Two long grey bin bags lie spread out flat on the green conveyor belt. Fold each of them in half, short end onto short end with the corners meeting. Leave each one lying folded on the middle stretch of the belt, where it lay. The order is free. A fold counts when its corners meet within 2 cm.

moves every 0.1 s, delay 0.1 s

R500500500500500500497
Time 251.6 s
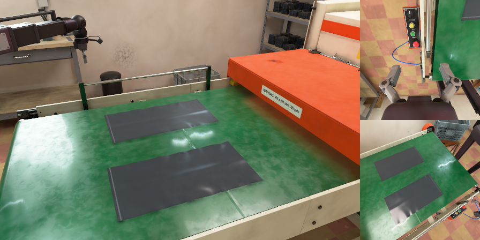C531 R374615599500600500535500406070e360566577

R504500493500502500500
R509500482500504500494
R515500469500506500500
R520500460500509500496
R523500456500510500500
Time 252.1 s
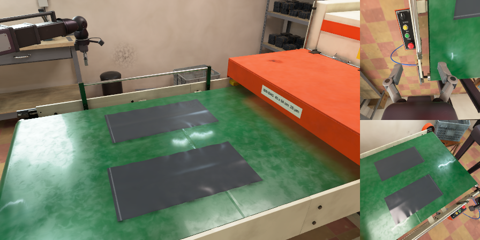C531 R380615587500600500526500404061e364566566

R523500455500510500495
R523500455500510500500
R523500455500510500496
R523500455499510499500
R522500455499510499496
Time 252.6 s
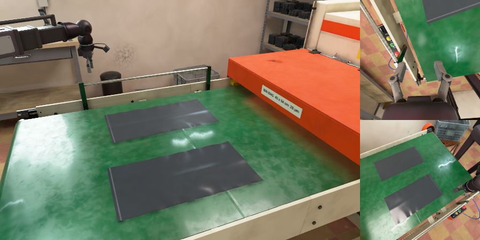C531 R391615565499600501510501400053e372566548

R522500455500510500500
R523500455500511500496
R523500455499511500500
R523500455499510500496
R523500455499510500500
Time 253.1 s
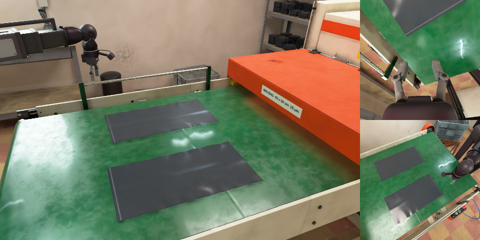C531 R403615540499600500490500400044e381566527

R523500455500510499495
R523500455500510499500
R523500456499510500496
R523500456499510500500
R523500456499510500500
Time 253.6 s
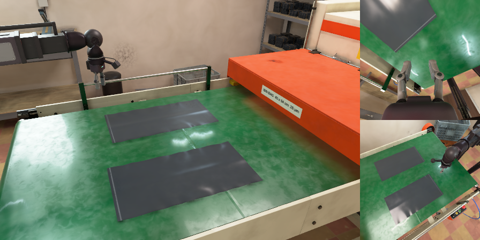C531 R417615513500600500470500405033e393566503

R520500461500509500500
R515500470500507499500
R509500482499504499500
R503500493499501500497
hold
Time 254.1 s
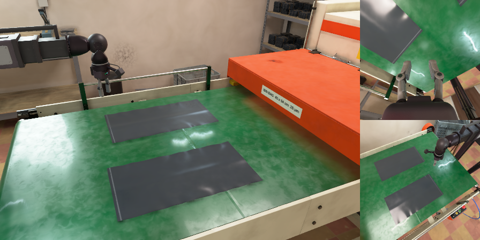C531 R423615500500600500460500408033e399566492

hold
hold
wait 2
R501503500e500503500
R501508500e500508500
R500514500e500514500
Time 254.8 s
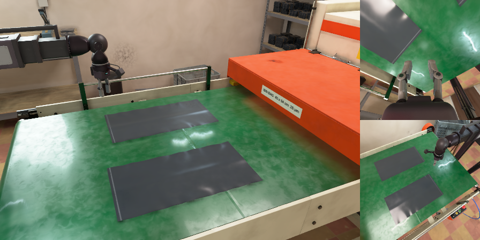C531 R424615500500600500460500408030e399567492

R500519500e499519500
R500523500e500521500
R500527500e500522500
R500528500e500522500
R500528500e500522500
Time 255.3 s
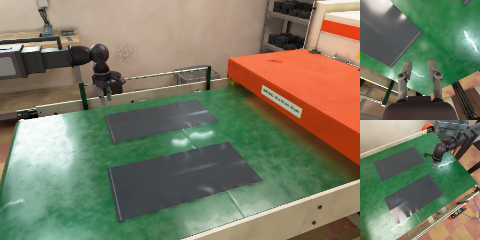C531 R424625500500600500460500408030e399576492

R500529500e500522500
R500529500e500522500
R500528500e500522500
R500529500e500522500
R500529500e500522500
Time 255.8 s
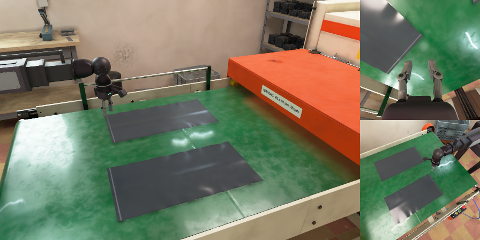C531 R424639500500600500460500408030e399591492

R500528500e500522500
R500529500e500522500
R500528500e500522500
R500528500e500522500
R500529500e500522500
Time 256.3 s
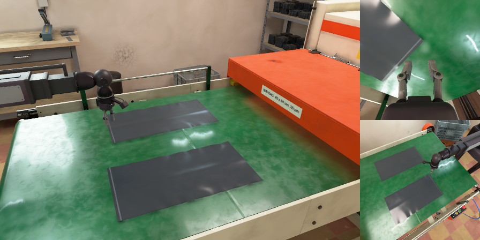C531 R423650500500600500460500408030e399601492

R500528500e500522500
R500528500e500522500
R500527500e500522500
R501523500e500522500
R501517500e500517500
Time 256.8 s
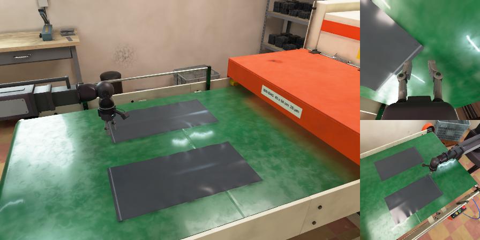C531 R423663500500600500460500408030e399614492

R500508500e500509500
hold
hold
hold
hold
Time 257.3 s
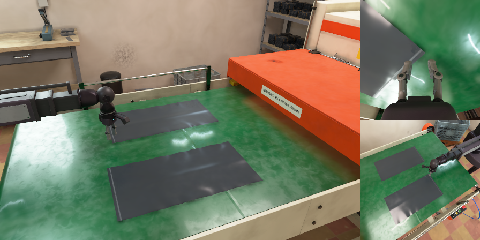C531 R424667500500600500460500408030e399618492

R501500499
R502500498
R502500497
R502500498
R501500499
hold
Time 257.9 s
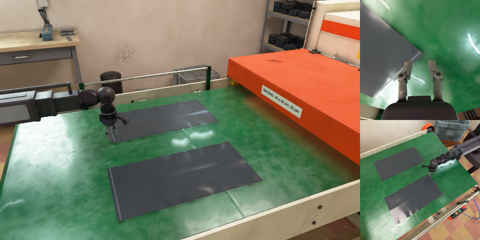C531 R424667499500600500460500408030e400618491

hold
R500503500
R500509500e499509500
R500515500e499515500
R500516500e499516500
R500511500e499511500
